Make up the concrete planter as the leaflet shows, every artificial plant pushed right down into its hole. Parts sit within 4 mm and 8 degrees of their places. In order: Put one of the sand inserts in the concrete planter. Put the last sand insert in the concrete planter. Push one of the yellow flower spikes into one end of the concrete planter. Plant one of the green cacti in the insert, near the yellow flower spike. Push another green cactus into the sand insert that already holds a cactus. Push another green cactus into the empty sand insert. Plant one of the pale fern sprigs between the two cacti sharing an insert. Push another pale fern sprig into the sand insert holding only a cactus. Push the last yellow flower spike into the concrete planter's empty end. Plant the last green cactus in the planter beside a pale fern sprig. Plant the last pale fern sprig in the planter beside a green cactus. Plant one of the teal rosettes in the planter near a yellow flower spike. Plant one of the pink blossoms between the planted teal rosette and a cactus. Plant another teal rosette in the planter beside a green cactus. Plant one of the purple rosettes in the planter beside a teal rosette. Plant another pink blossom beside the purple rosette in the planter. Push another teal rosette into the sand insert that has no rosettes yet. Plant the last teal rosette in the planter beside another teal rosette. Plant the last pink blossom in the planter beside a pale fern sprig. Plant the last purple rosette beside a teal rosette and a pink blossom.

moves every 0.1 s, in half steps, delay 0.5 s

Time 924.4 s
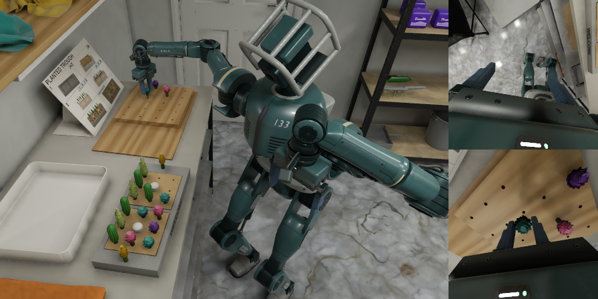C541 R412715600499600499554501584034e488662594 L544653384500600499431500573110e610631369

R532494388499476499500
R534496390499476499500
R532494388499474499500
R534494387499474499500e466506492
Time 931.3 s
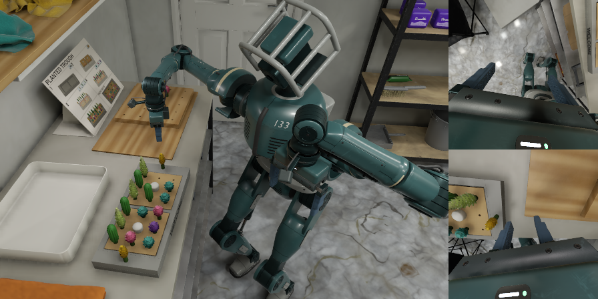C541 R441707508499600500486500599044e461661580 L544653384500600499431500573110e610631369

R493502615500530500500e579498517
R495502616503530500500e568502511
R493502617503530500500e558500507
R493504617500528500500e548496503
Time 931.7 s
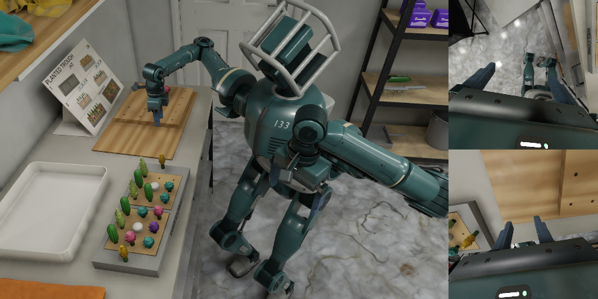C541 R437708532499600500509500600044e483658592 L544653384500600499431500573110e610632369

R495502616500528500500e538498501
R495502616501526501500e525498500
R492502613501524501500e517500500
R493504615500522500500e506500500
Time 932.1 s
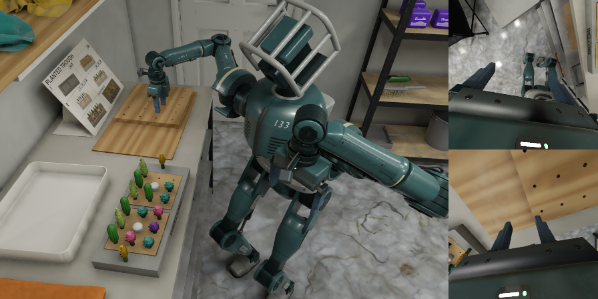C541 R436708556499600499531501595048e500657596 L544653384500600499431500573110e610631369

R493506612501520499500e497502500
R493506603503518500500e494504500
R494510588503514500500e489504500
R496510564501508501500e487508501
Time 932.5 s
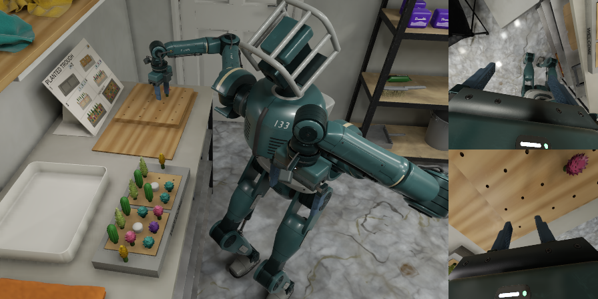C541 R435709581500600499550501587048e508656597 L544653384500600499431500573110e610631369

R496512535501504501500e494506500
R499508516
R499502504
hold
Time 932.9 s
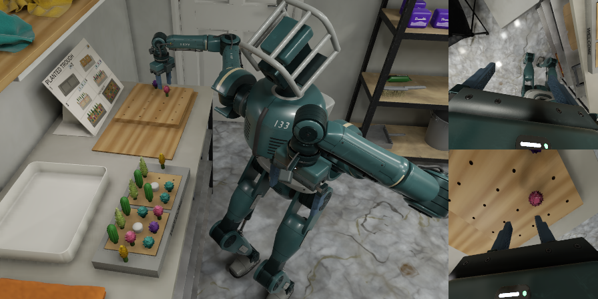C541 R434710604500600499562501578048e508657597 L544653384500600499431500573110e610632369

hold
R500516500
R500530500
R500546500
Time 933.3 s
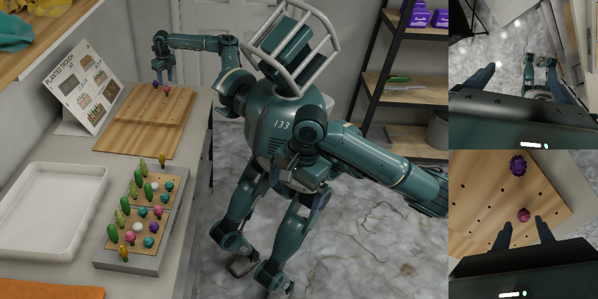C541 R433713613499600500565501576048e507658597 L544653384500600499431500573110e610632369

R501552499499500499500
R501544499
R500528500
R499514499
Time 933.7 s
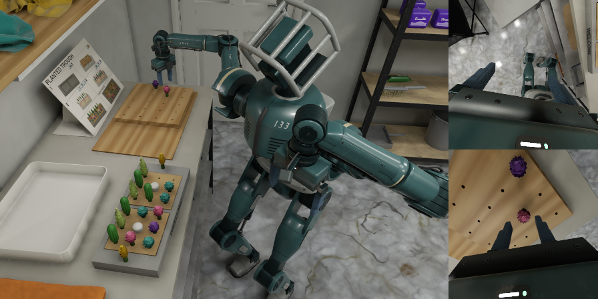C541 R433713613499600500565500576048e507658597 L544653384500600499431500573110e610632369

hold
hold
R500500500500500500460
R500500500500500500460
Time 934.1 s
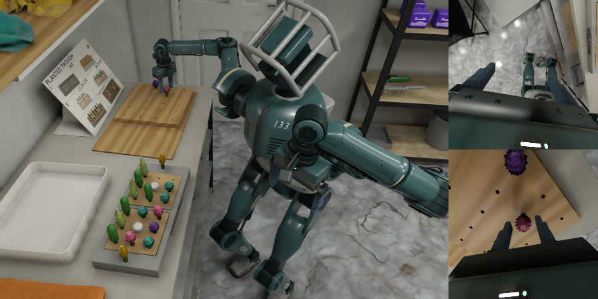C541 R433723613500600499565500576048e506661597 L544653384500600499431500573110e610632369

R500500500500500500460
hold
R500500500500500500460
R500500500500500500465
R500498500
R500484500
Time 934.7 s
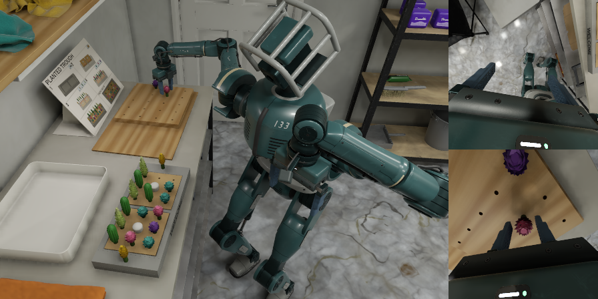C541 R433725613500600499565500576048e506661597 L544653384500600499431500573110e610632369

R500468500e503496500
R501446499e503490500
R500434492500498500500
R503440466500492500500
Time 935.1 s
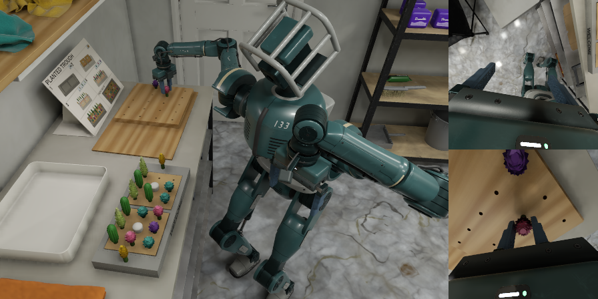C541 R433725613500600499565500576032e506661597 L544653384500600499431500573110e610632369

R504456439500488500500
R507472417500486500500
R508482398500482500500e511498500
R510488391499480499500
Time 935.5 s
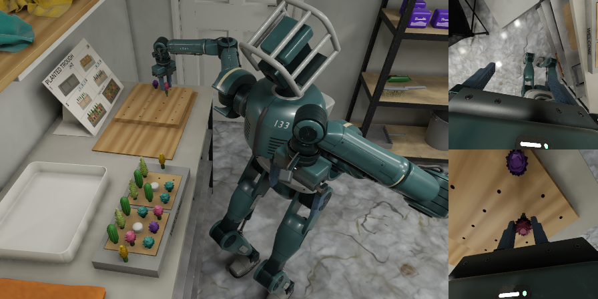C541 R433719613500600499565500576032e506660597 L544653384500600499431500573110e610631369

R508488390499478499500
R507488388499476499500
R507488388500474500500
R507488391499474499500e469504500
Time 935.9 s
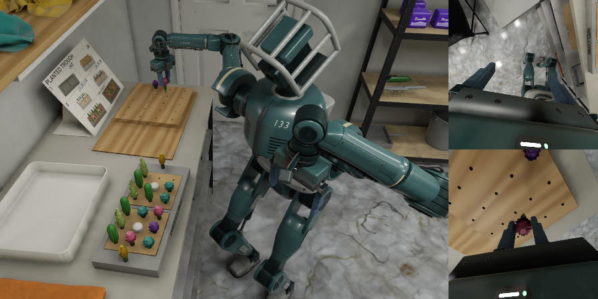C541 R434708602500600500560500580032e509656596 L544653384500600499431500573110e610631369

R507488388497472500500e459510499
R507488391497472500500
R508488390500470500500
R508488390500470500500
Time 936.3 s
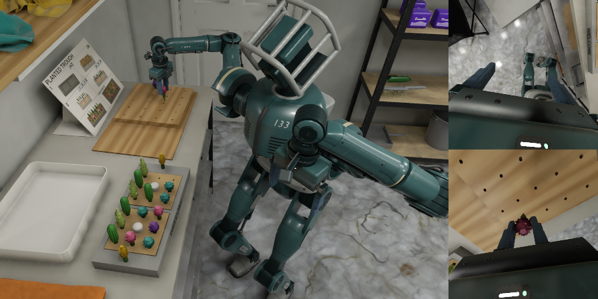C541 R436706579500600500546500589032e508655596 L544653384500600499431500573110e610631369

R508488390499470499500
R508488390499470499500
R507488391499470499500
R507488388497470500500
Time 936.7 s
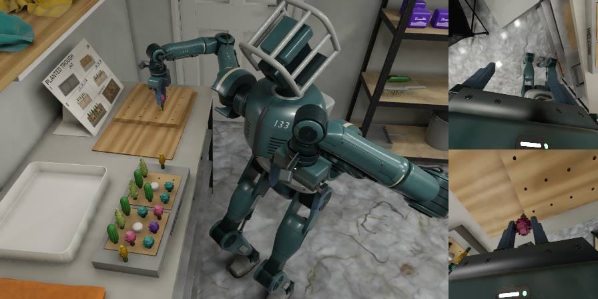C541 R437703556500600500528500596032e500656596 L544653384500600499431500573110e610631369

R507488391499472501500
R508488390500474500500
R508488390500474500500
R507488391499474499500
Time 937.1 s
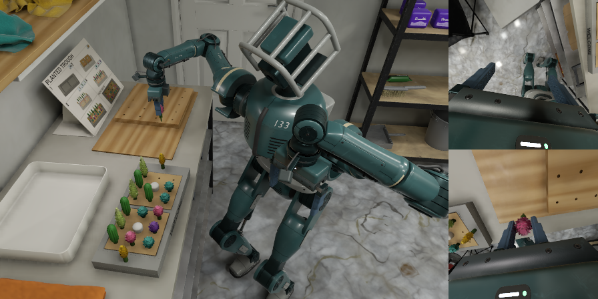C541 R439700533500600500507500600032e484656592 L544653384500600499431500573110e610631369

R508488393499476499500e411526394
R508490390500478500500e422518386
R508498393499478501500e438514384
R508526404499480501500e457520407
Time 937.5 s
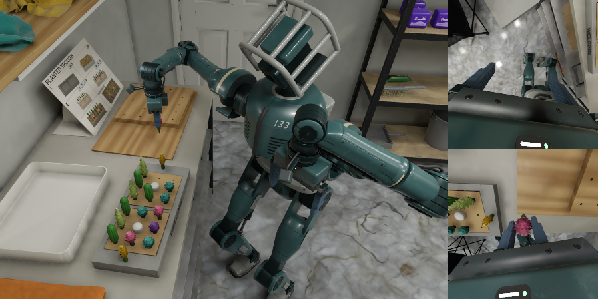C541 R440697510500600500486500599032e460660580 L544653384500600499431500573110e610631369

R507552422499484501500
R503570452499488499500
R501576479499492499500
R500560494
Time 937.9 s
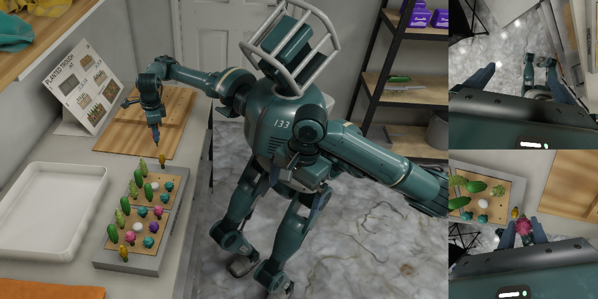C541 R442695487500600500469500595032e441665557 L544653384500600499431500573110e610631369

R501538501499498501500
R501516501
hold
R500500500
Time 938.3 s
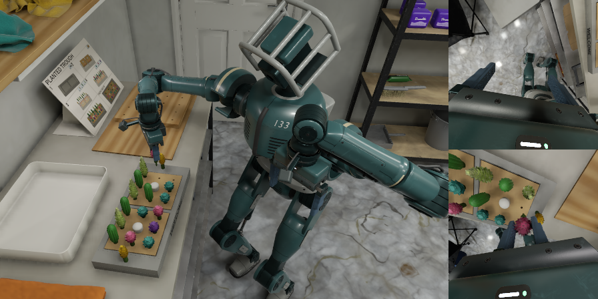C541 R443704471500600501457499590032e435670542 L544653384500600499431500573110e610631369

hold
R500502500
R501508501
R504514501
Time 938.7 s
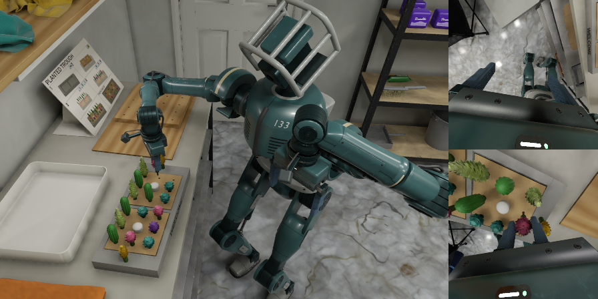C541 R443713470500600500455500590032e436673543 L544653384500600499431500573110e610631369

R504520501
R501524501
R500528500
R500528500
R500526500
R500522500
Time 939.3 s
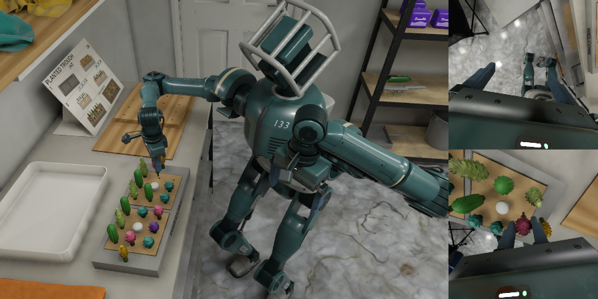C541 R444714470500600500455500590032e436674544 L544653384500600499431500573110e610631369

hold
R500508500
hold
hold
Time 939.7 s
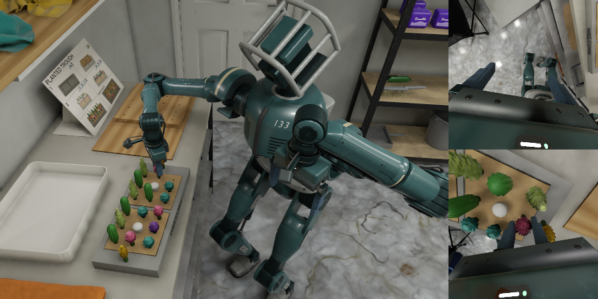C541 R444720470500600500455500590032e436676544 L544653384500600499431500573110e610631369

R500508500500500500510
hold
hold
hold
R500488500
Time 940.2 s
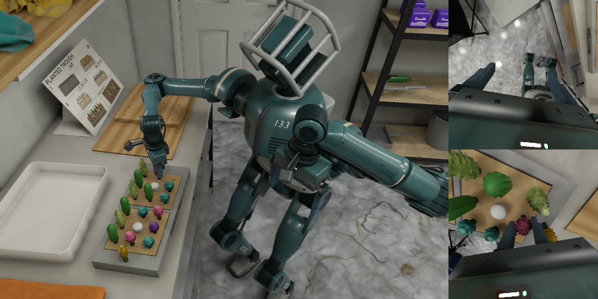C541 R444722470499600500455500590032e436676545 L544653384500600499431500573110e610631369

R500468500
R499444501
R500422503500502500500
R497422517500506500500
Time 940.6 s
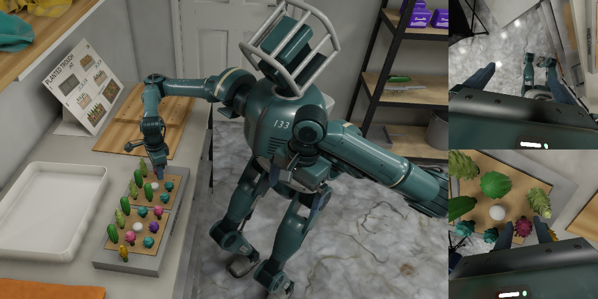C541 R444723470500600500455500590042e436676545 L544653384500600499431500573110e610631369

R492444542500510500500
R486474574501514499500
R483492596500518500500
R482504609500524500500
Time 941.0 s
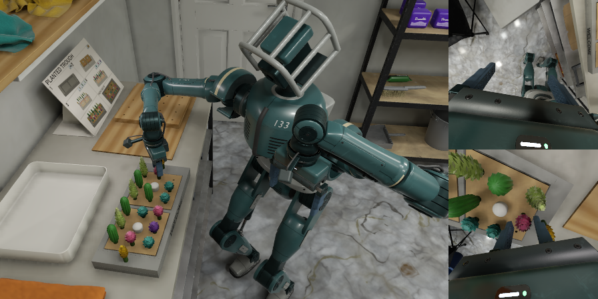C541 R444717470499600500456500590042e436675544 L544653384500600499431500573110e610631369

R480506613500526500500
R480506613501528499500
R480506613501530499500e595460589
R480506613503532500500e599464579
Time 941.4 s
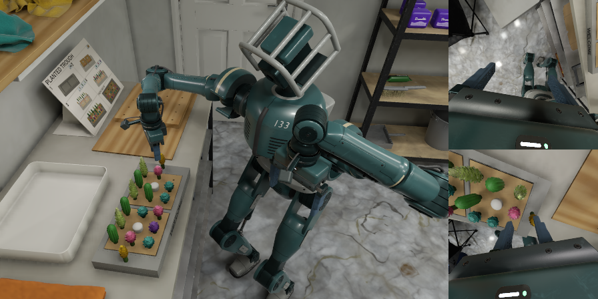C541 R442705479499600500461500592042e438670551 L544653384500600499431500573110e610631369

R479504615501534501500e599466562
R480504613500536500500e598472552
R480506613500536500500
R480506613500536500500
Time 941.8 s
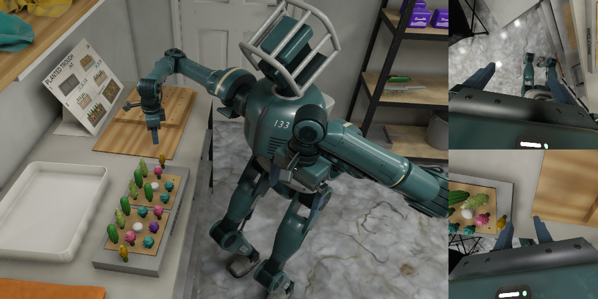C541 R438706502500600499479501598042e455662575 L544653384500600499431500573110e610631369

R480506613501536501500
R480506613501538501500
R480504613503538500500e551494511
R479506615501538499506e538498507
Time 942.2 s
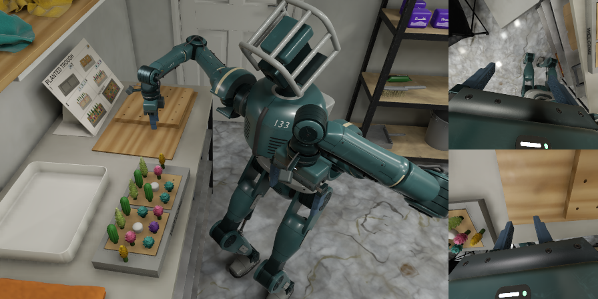C541 R434707525500600499503501600042e475655589 L544653384500600499431500573110e610631369

R480506613500536500500e530498504
R480506613500536500500e523496503
R480504613501536501500e510500501
R479506612503534500500e504504501
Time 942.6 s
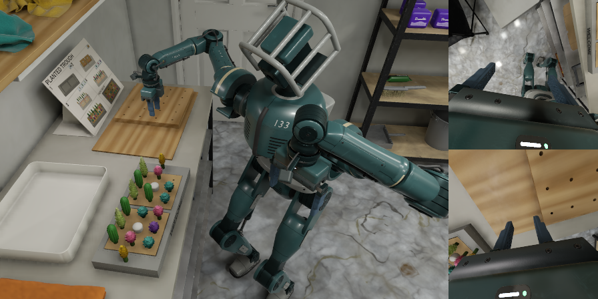C541 R430708549499600499529501596042e491651594 L544653384500600499431500573110e610631369

R479506615503532500500
R480506613501532501500
R480506613501530501500
R479506612500526500500
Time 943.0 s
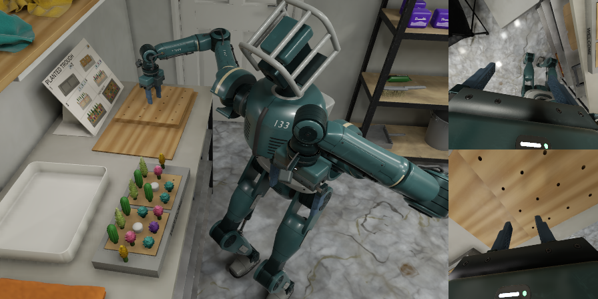C541 R426709573500600499554501584048e498650595 L544653384500600499431500573110e610631369

R479508612501524499500
R479510606503522500500
R480510593501518501500e445524487
R485512572501512501500
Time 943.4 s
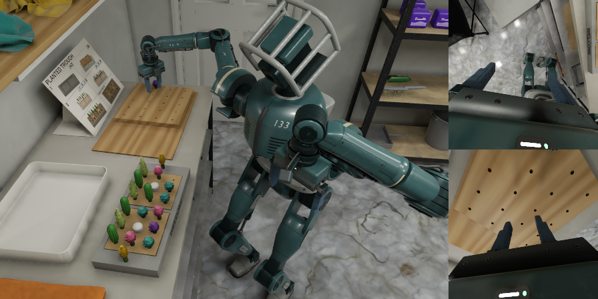C541 R422711597500600500573501569048e498651595 L544653384500600499431500573110e610631369

R490514547501508501500
R494512523
hold
R496500501501500499500
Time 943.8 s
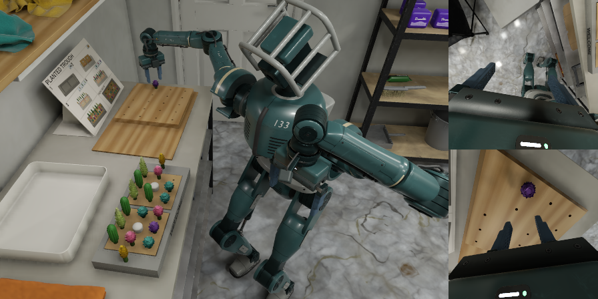C541 R419712620500600500584500554048e489653593 L544653384500600499431500573110e610631369

R497500500
hold
hold
R501512499
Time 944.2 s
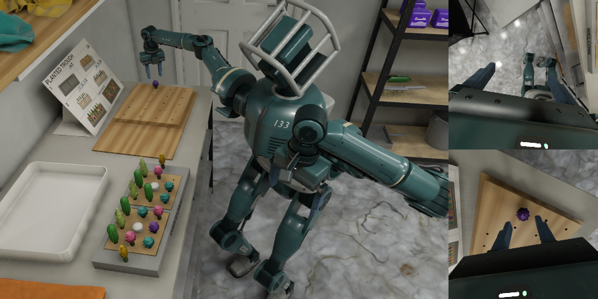C541 R417715631499600500588501548048e481657591 L544653384500600499431500573110e610631369

R501528499
R501544499
R500548500
R499542499
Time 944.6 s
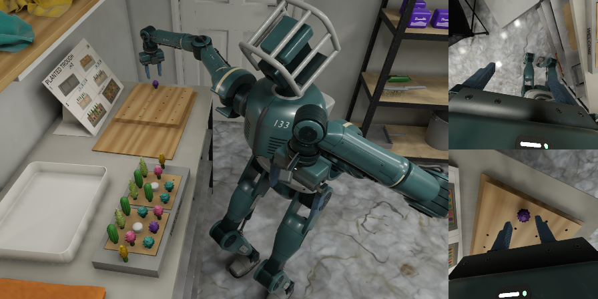C541 R416715631500600500588500548048e480657591 L544653384500600499431500573110e610631369

R500528500
R500514500
hold
hold
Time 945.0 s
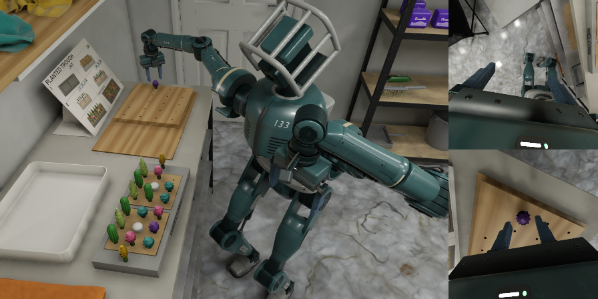C541 R417720631500600500588500548048e480659591 L544653384500600499431500573110e610631369

R500500500499500501460
R500500500499500501460
R500500500500500500460
R500500500500500500464
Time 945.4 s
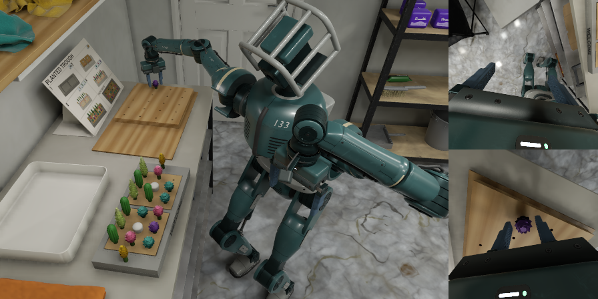C541 R417727631500600500588500548048e479661591 L544653384500600499431500573110e610631369

hold
hold
R500496500
R500484500
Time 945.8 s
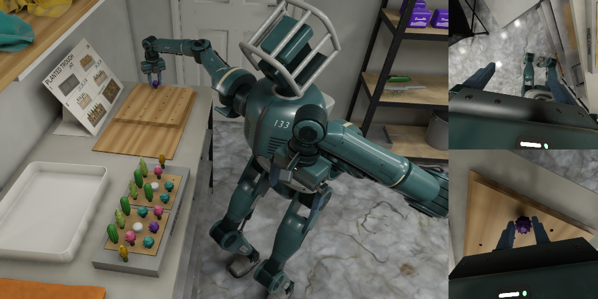C541 R417727631499600500587501548033e480661591 L544653384500600499431500573110e610631369

R501466499
R501442496500496500500
R501424490500492500500
R506418469500488500500e530468507
R511424443500484500500e548470511
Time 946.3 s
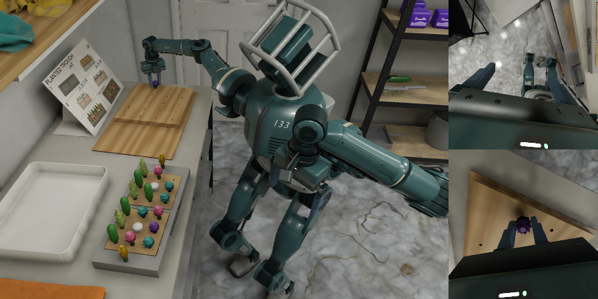C541 R416727631499600500587501548032e480661591 L544653384500600499431500573110e610631369

R517446418500480500500
R518472400499478499500
R521488391499476499500
R521494388499474499500
